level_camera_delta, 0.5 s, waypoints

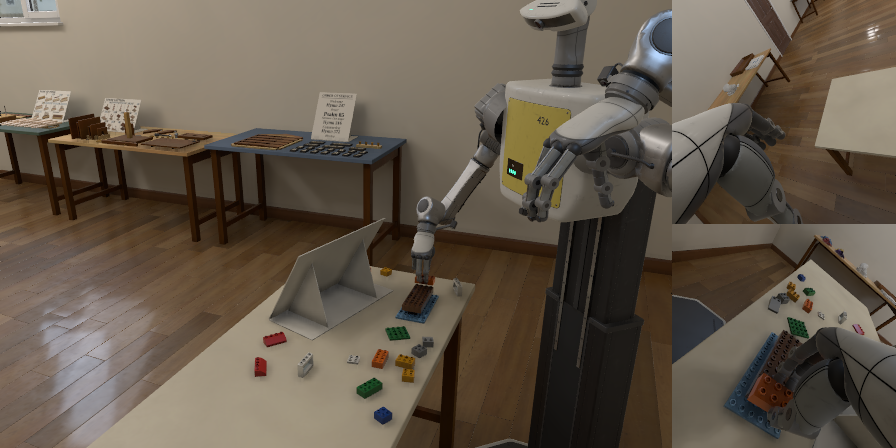R 286 837 1745, 0 100 0, -39 0 -92, 26, tips 15 29 134, 26 71 136, 7 71 135, -12 47 60. L 317 250 749, 0 100 0, 95 0 32, 104, tips 9 10 133, 25 -112 135, 6 -113 135, -11 -113 131. Base. Camera 917, -1 34 94, 100 2 0

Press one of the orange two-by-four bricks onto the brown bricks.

R500503501499501501485t503525492i497487496m500487495r500500500 L500500500500500500500 B500500500
